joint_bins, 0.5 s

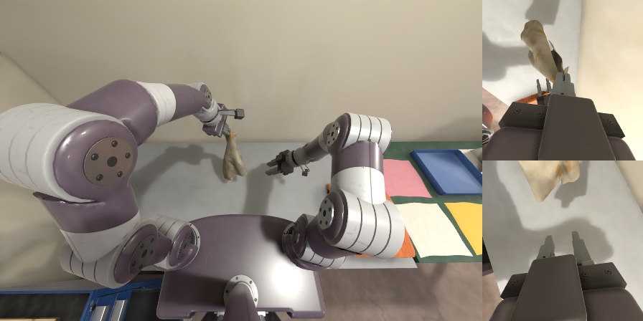R joints 15 4 63 90 61 44 -144, 390 -135 1020, 13 60 -79, 97 -23 -1, 38. L joints -15 -9 25 105 14 36 77, 432 57 1232, 35 -24 -90, 88 -25 41, 2. Torso joints 820. Base. Head 0 57. Camera 11 -1 1682, 54 0 -84, 0 -100 0

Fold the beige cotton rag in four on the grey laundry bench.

127 138 130 119 128 128 124 102 140 132 137 122 165 140 36 12 128 128 128 128 128 128
